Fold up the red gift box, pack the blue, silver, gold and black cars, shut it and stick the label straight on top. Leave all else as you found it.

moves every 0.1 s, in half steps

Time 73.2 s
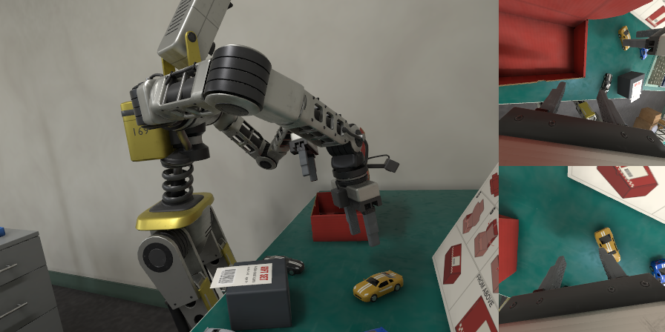C509 R552575412512599502524499403062e496489369 L537553478496588453458455421060e515544559

R489514416495472518500 L451516407511506513500e538490418
R504516436496476516500 L452524409514504508500e531490416
R505512466497486510500 L450530413518504501500e522492411
R501504489498494503500 L449534415519504495500
L446540420520502488500
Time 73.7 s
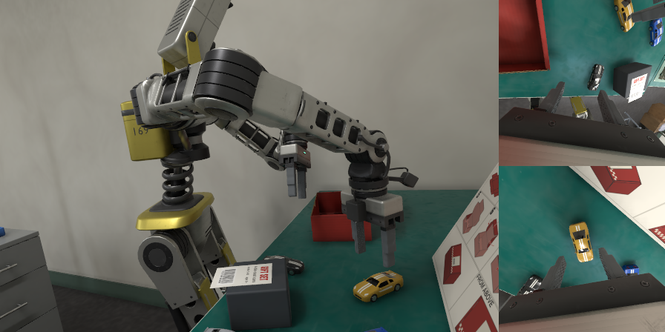C509 R551578398500600500541500409062e494490367 L523560453489594467456466417063e522542534

L448544425521500482500
L447548431520500477500
L447552439520500472500
L452554450518502471500
L459550463514502476500
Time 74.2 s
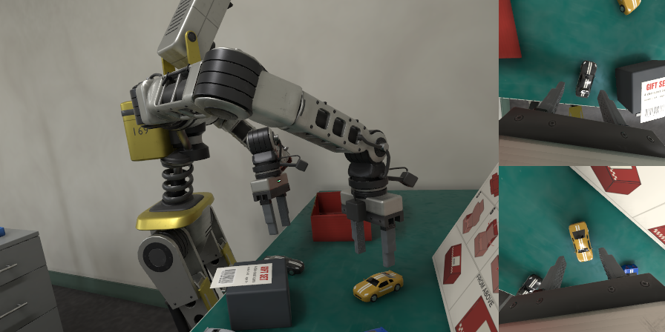C509 R551578398500600500541500409062e494490367 L509574435511599487451494413063e516540510

L476530482506502485500
hold
hold
L500500500
L500500500500500500500
L500500500
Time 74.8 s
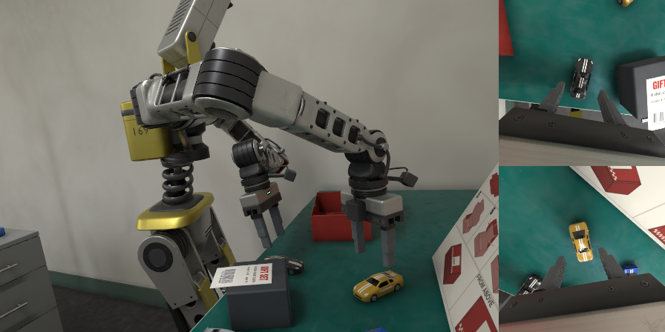C509 R551578398500600500541500409062e494490367 L506577433518598489450500413063e514541506

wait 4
R498502499 L498500499
hold
hold
hold
R500516500 L503518499
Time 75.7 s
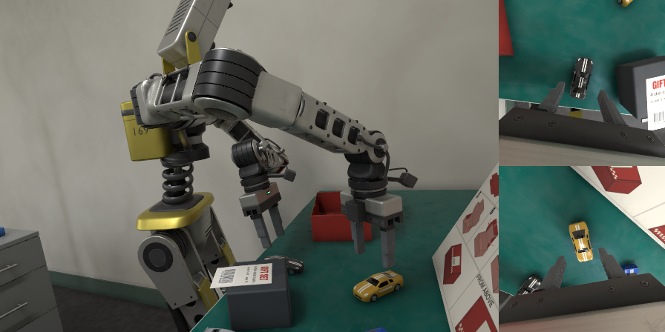C509 R551578398501600500541500409062e494490367 L505578433518598489450500413063e514541506

R501534498 L506538497
R501552498 L510554494
R500560500e514526512 L510560494
R500554500e516522513 L509556496e495506504
R501540498 L509542496
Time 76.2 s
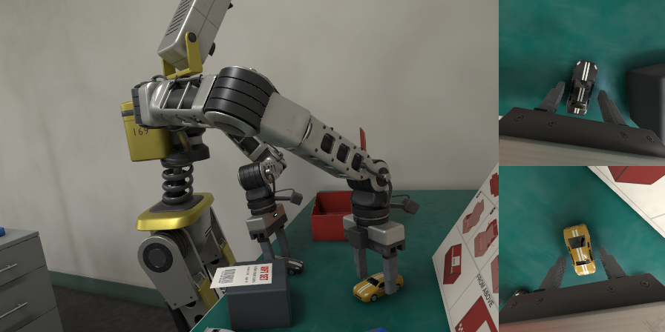C509 R551592397500600500541500409062e497496370 L508592431518598490450500413063e512543508

R500522500 L505522496
L500508500
hold
R500498500500500500473 L500498500500500500472
hold
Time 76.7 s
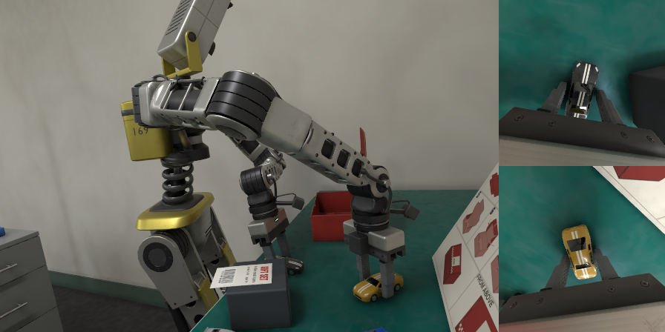C509 R551594397500600500541500409041e498498371 L508594431518598490450500413043e511543508

hold
hold
hold
hold
R500500500500500500490 L500500500500500500490
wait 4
R500484500 L500482500
R500464500 L501464503
R501442507500494500500 L506446510501508498500
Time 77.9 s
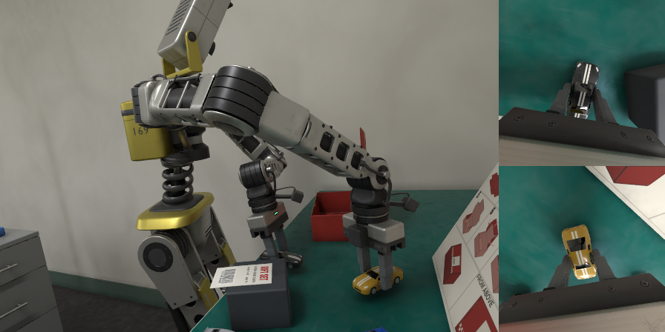C509 R551588397500600500541500409040e497496369 L508588432518598489449500414041e512542508

R498430520500486500500 L513436521500516496500
R497436542498476499500e504462500 L527440542500526496500
R496450564498468499500 L540452564499534493500
R496462580498464499500 L549462573499536493500
R496468585497462498500 L554470576502536492500
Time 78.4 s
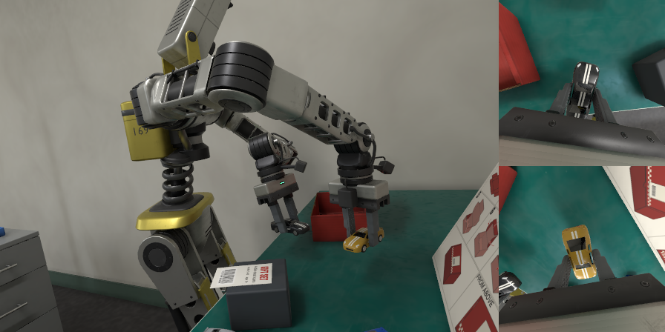C509 R550574413502600499564498423040e498488371 L518574446520597483427503432041e523538521

R495472587497462498500 L558474576502536492500e543466591
R496476589499464497500 L559476574502536492500
R496478589499464497500e537484541 L563480572503536490500
R495480587498464499500 L564484570504536489500
R495482584498464499500 L564486570505536491500
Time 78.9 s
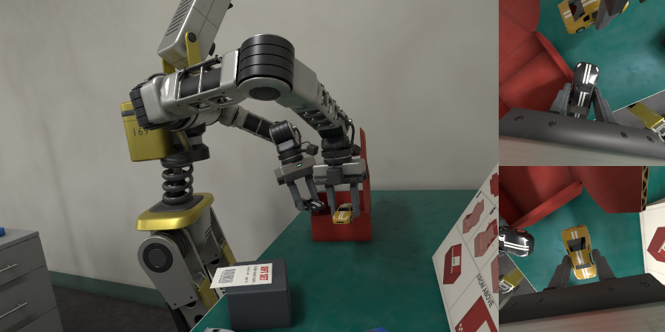C509 R549567437505600497587495450040e509484382 L535569466522595478409512461041e532528546

R495484579499464497500 L565490568505536491500
R496490564499468497500 L566492566506536490500
R497496546499472497500 L568496567506536490500
R499498522500484500500 L568500567506536490500
R501500507500494500500 L566504566504536489500
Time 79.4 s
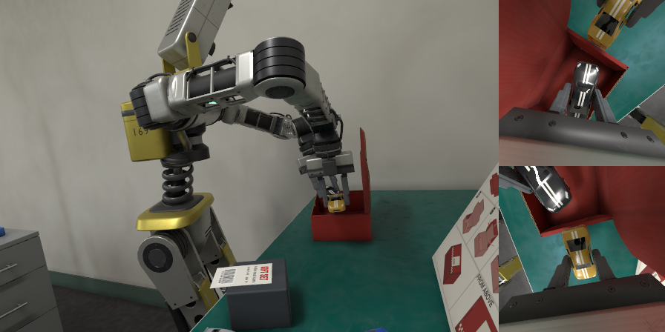C509 R548566450507600498596493472040e515484391 L554568485523594475403522495041e531518568

L562508566504536489500
L559514567504536489500e478470552
L547518556503534490500
L532520541502530492500
L515514522503518495500
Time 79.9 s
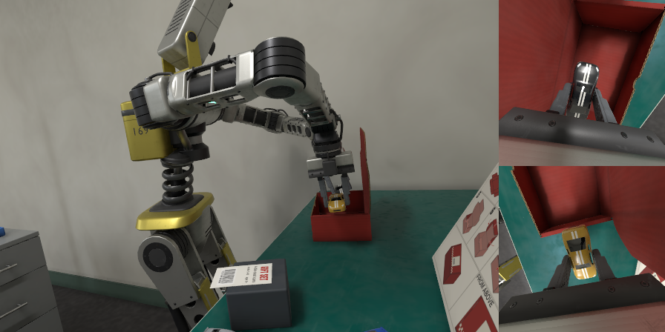C509 R548566450507600498596493473040e515484391 L566572499523593471408530524041e525512581

L505504507
hold
hold
hold
L504516500502500508500
L508536502505500516500
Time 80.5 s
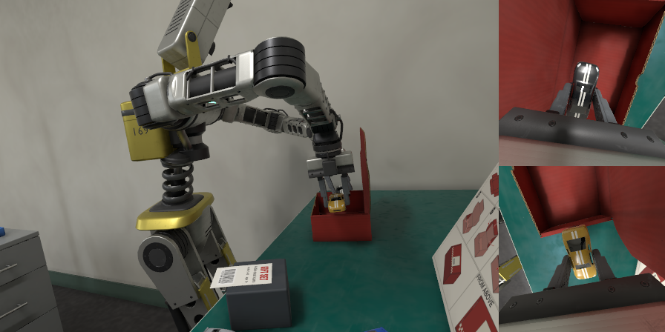C509 R548566450507600498596493473040e515484391 L567573500521594472408529526041e525513580

L512554502507500524500
L514560503509500525500
L511556504506500517500
L509548505503500511500
L507538504502500508500
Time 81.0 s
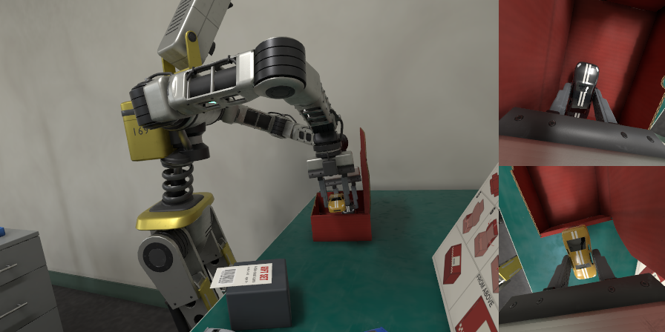C509 R548566450507600498596493473040e515484391 L570588501503597477404509527041e529518571

L505530503
L503518502
L501506503500500500500
hold
hold
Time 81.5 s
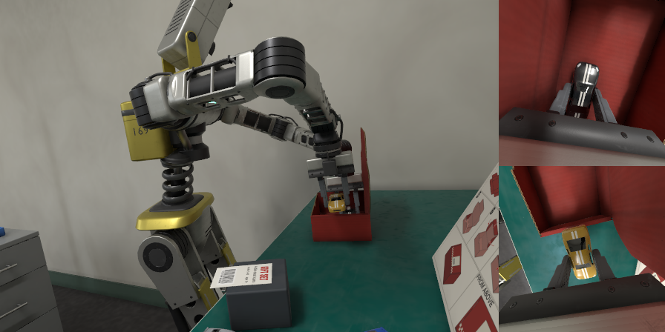C509 R548566450507600498596493473040e515484391 L571593501501598478404507527041e529520570

R508482518503500495500 L500500500500500500510
R518468542506500490500e509480521 L500500500500500500507
R529480564505500487500
R537506578506500485500 L500496500
R538524583507500483500 L498482499499500497500
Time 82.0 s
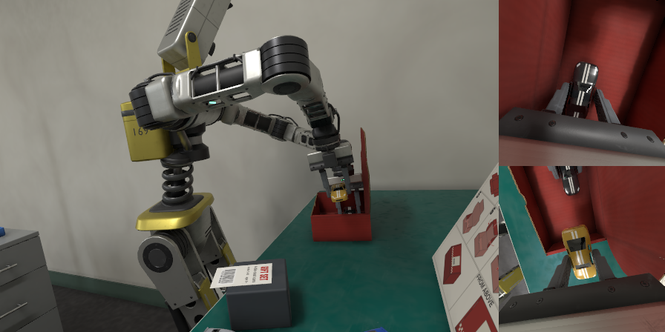C509 R554563463516599502595485472040e519483399 L571592501501598478404507527048e529520570

R536532579507500483500 L493466496498500495500
R530538569507498483500 L491446495495500488500
R526540556506498485500e512526548 L490434494495500481500
R515528531505500491500 L490432494493500476500
R506510510 L489434499491500475494
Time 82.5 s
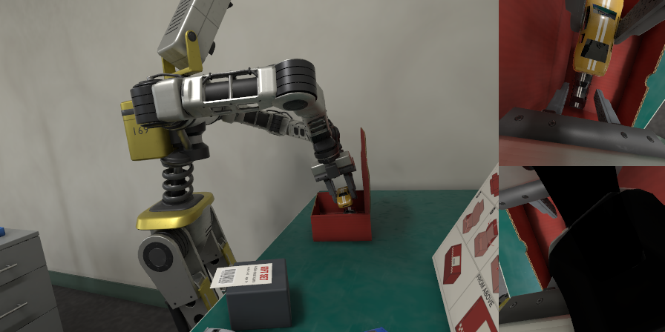C509 R562572479528596507592475472040e523490413 L568578500515595474406522526048e527514577

R500502500501500498500 L485434523496500486500
L479432550503500502493
L475440571509500509500
L471452580509500512497
L470458586508498514500
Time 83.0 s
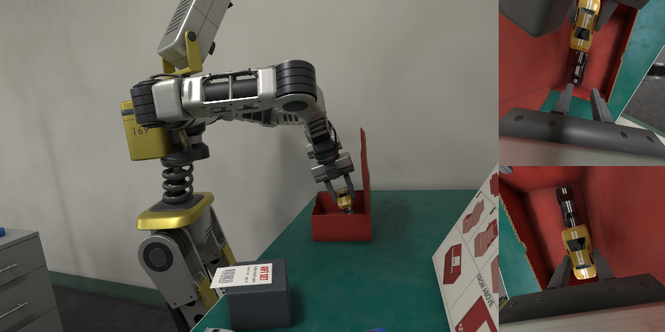C509 R562572479529595508592474471040e523490413 L562561514517596476406523527033e519505590

L468460590508498514500
L469462588510500515500
L471468580510500515500
L483480548
hold
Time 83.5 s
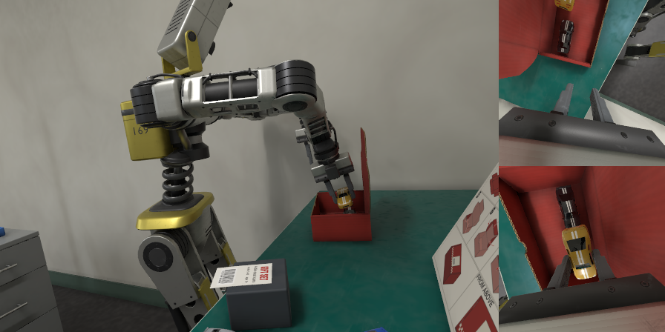C509 R562572479529595508592474471040e523490413 L555552535507598483404511527033e507498601

L499500502
hold
hold
R500518496495500509500
R501538494493502517500
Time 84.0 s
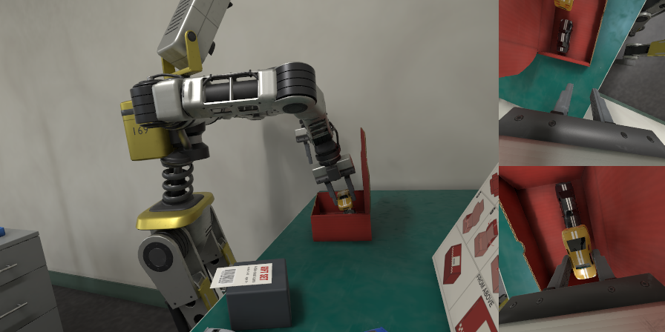C509 R562575478525597505593478472040e524491414 L555552535506598484404511527033e507497601

R502554492492502523500
R501560489491502525500
R501556489492502518500
R502546492494502510500
R504538493497500505500
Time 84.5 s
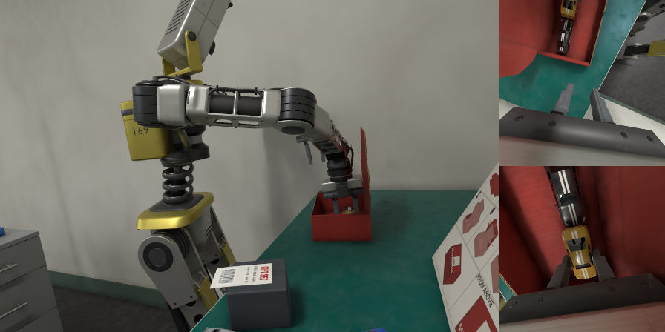C509 R562589476508600498595492471040e523503421 L555552535506598484404511527033e507497601

R504532493498500503500
R502518497
hold
hold
R502500501500500500510
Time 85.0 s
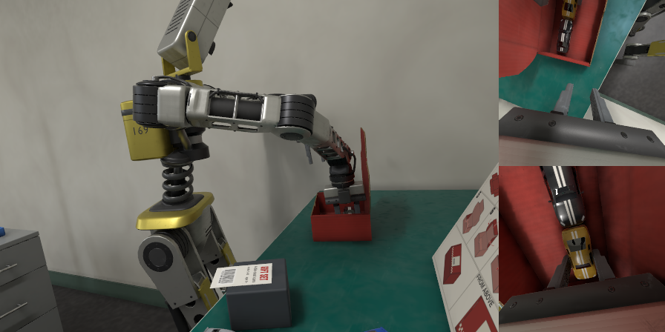C509 R563592475507600498595493471040e523506423 L555552535506598484404511527033e507498601

R502500501500500500507
R500500500
hold
hold
hold
R499490502
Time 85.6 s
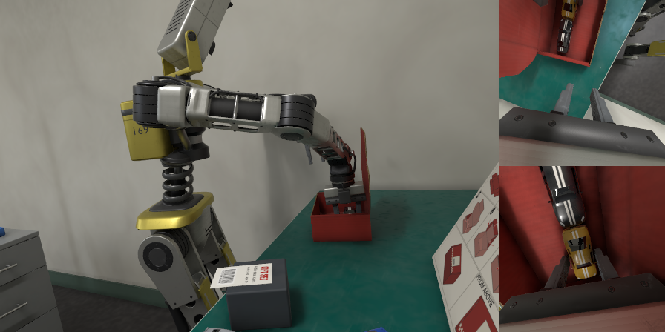C509 R563592476507600498595493471047e523506423 L555552535506598484404511527033e507498601

R497472505502500497500e504474489
R495452509505500491500e506458481 Le503494499
R494438510507500483500
R494430510508500477500
R492432510510502474500
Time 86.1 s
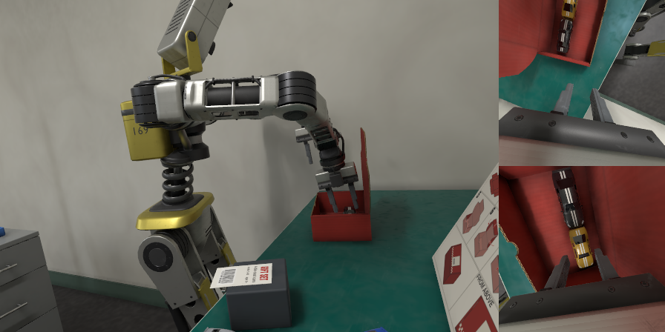C509 R561577478522598503593480470047e524495417 L555552535506598484404511527033e507497601

R487444486508508482505
R478462444504514497500
R472478414500520509500e480472429
R470490401498522512500e475476429
R471498397497520514504e468484425
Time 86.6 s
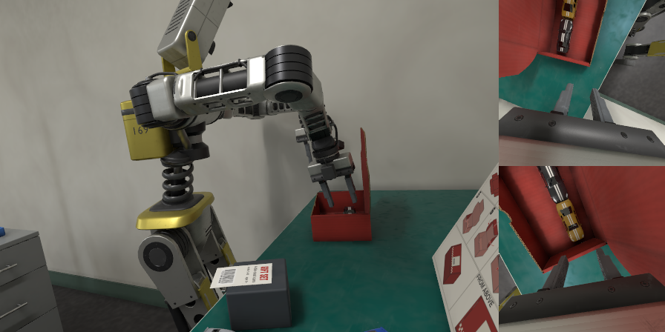C509 R555569459522598501588481455056e519486400 L555552535506598484404511527033e507497601

R472504398498520512500e465494428
R474506399498522512500e462494433
R475504397498524512500
R475506397496524511503
R477506398496524511500
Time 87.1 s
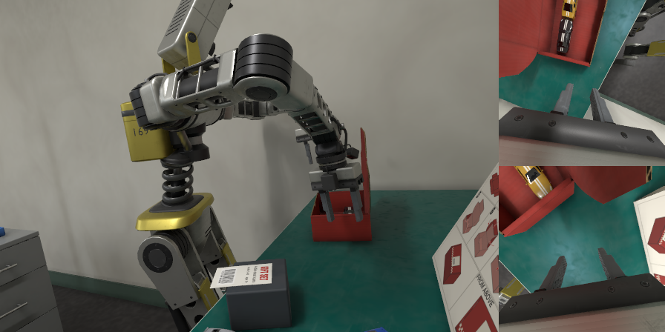C509 R548570431511599496577489438059e508484380 L555552535506598484404511527033e507497601

R478506399496524511500e453496449
R479506397496524511500e451496452
R479508397499524511504e451500457
R479508397499524511500
R481506398497524510500
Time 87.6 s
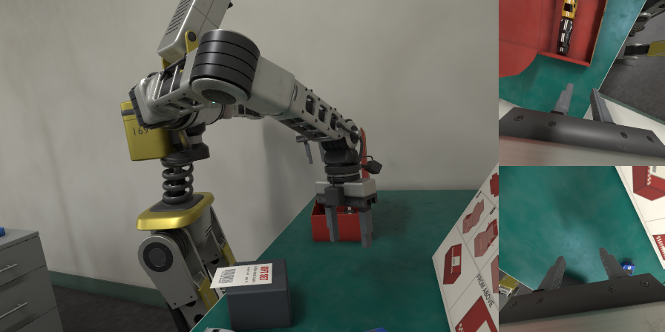C509 R542572403499600493562495422063e494484367 L555552535506598484404511527033e507497601

R480506400496524511500
R478506399497522510500
R481506398497522510500
R480508400497522510500
R478508399497520510500
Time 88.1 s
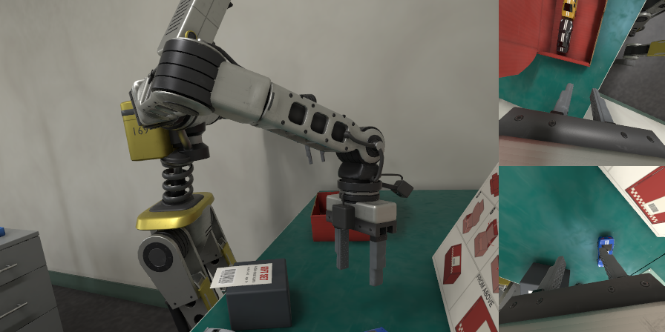C509 R536574375488599492544498410063e482487360 L555552535506598484404511527033e507497601

R478512403499520511500
R480520413499522511500
R486520439498516508500
R494510474
hold
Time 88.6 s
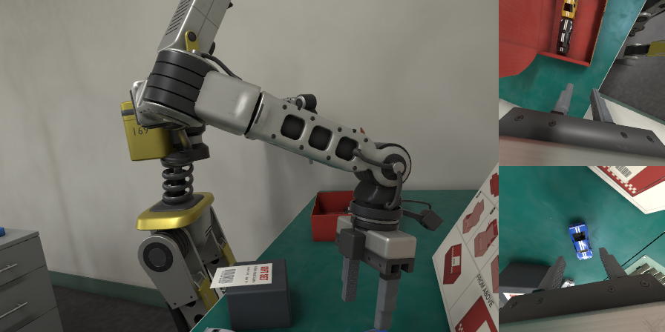C509 R532578359480598494532500405063e479490359 L555552535506598484404511527033e507497601

hold
hold
hold
R498516499
R495534497
R489552496
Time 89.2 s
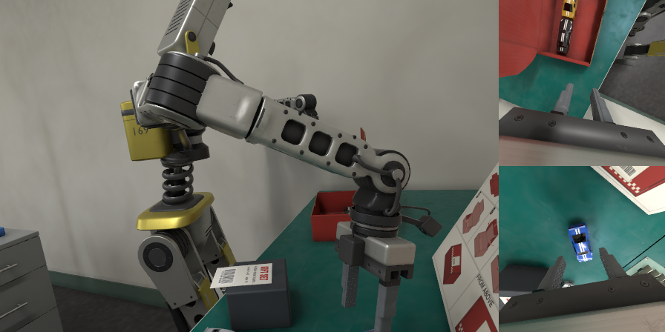C509 R532581359480598493532500405063e480491359 L555552535506598484404511527033e507497601

R489560496
R490554497
R493540496
R495522497
hold
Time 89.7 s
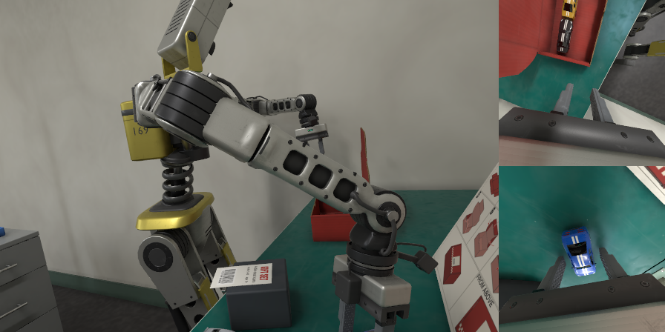C509 R529594357480598493532500405063e482497360 L555552535506598484404511527033e507497601

hold
R500500500500502500471
R500500500
R500500500500500500500
hold
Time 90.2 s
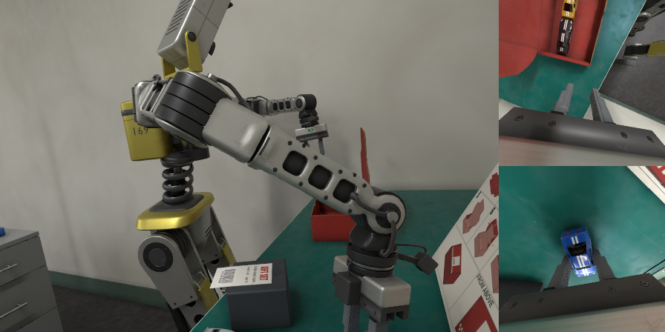C509 R529594358480598493532500405041e482497360 L555552535506598484404511527033e507497601

hold
hold
R500500500500500500490
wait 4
R500484500
R501466503
R503448515500494500500e490472492
R505440532498488499500e492466493
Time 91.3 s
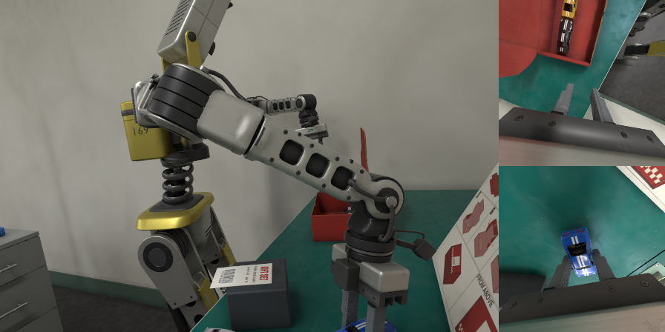C509 R529587359481598493534500406040e480493359 L555552535506598484404511527033e507497601

R510452560496484500500
R515472584495482502500
R519482598495480502500
R520484600495478502500
R518486599497478501500e552490534
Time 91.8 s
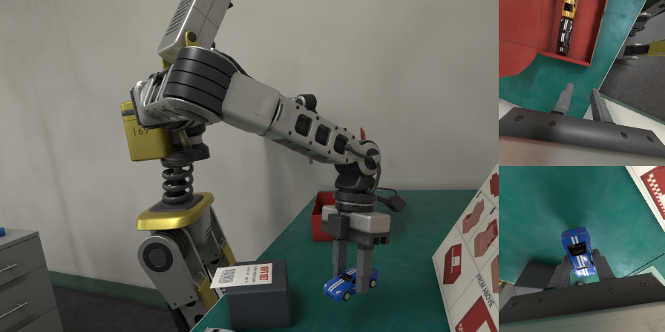C509 R534578381482597484550495413040e487489362 L555552535506598484404511527033e507497601

R518484599497480501500e556490536
R518484599498480503500e557494541
R517484601498478503500e561494550
R518482599499478502500
R518482599499478502500
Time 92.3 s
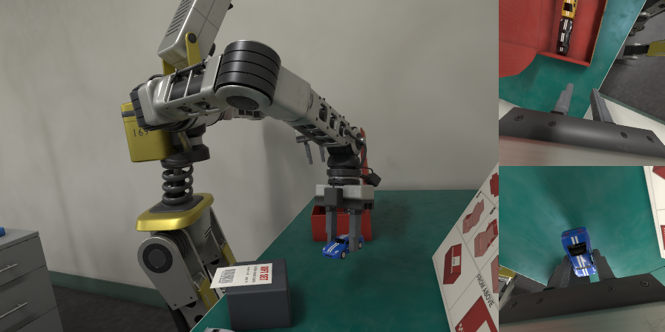C509 R539574409484596479567494426040e503487375 L555552535506598484404510527033e507498601

R520482600501478503500
R520484600501478503500
R520484600501478503500e549494573
R518486599501478503500
R520488600502480501500
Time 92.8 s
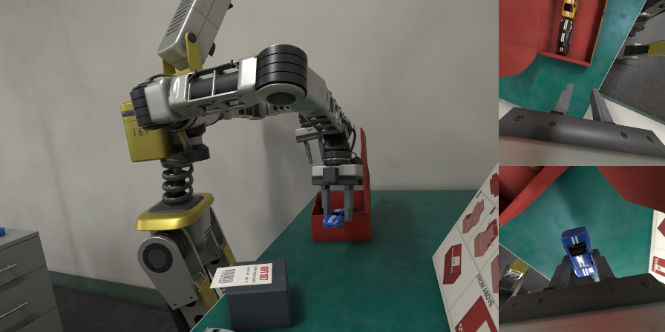C509 R544569436486596476581496441040e517487394 L555552535506598484404511527033e507497601

R519490602503480502500
R521492603504478500500
R522496601504478500500e525508587
R522502601505480498500e518510590
R522508601507480499500e511518586 Le501502498
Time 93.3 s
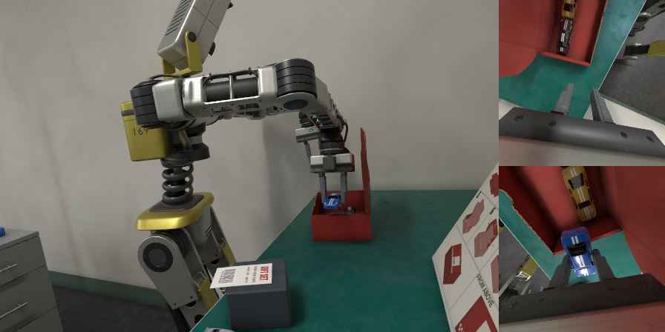C509 R550568464490597477591499458040e524490417 L555552535506598484404511527033e507497601

R519518593507478499500e505528581
R518524579508480498500e501526569 Le501498498
R511518545505488498500
R504506514
R500502500501498498500
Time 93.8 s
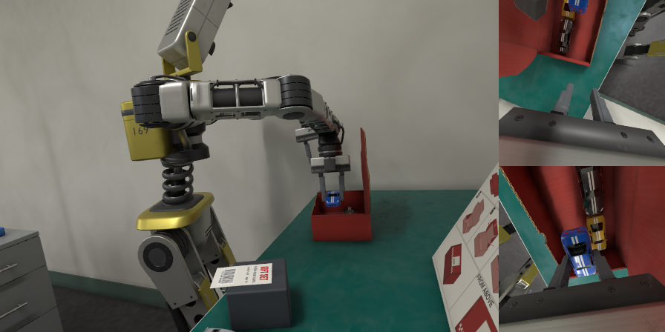C509 R553572481493598480596501471040e524495432 L555552535506598484404511527033e507497601

hold
hold
R495516497
R491536495
R489554496
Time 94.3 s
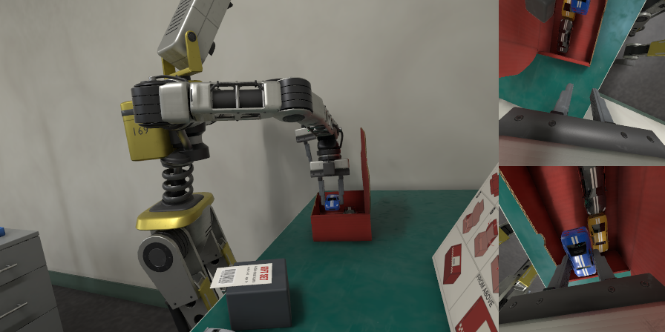C509 R552576480494598480596500472040e524497431 L555552535506598484404511527033e507497601

R487562495
R487558495
R490548497
R492538498e496516507
R492530498
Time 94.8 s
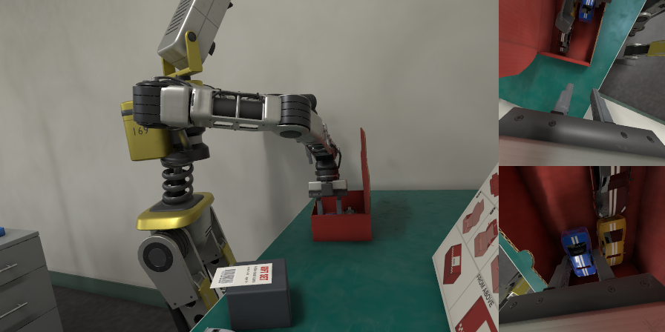C509 R549591479494598480596500472040e523505432 L555552535506598484404511527033e507497601

R497516498
R498506499
hold
hold
R500500500500500500510
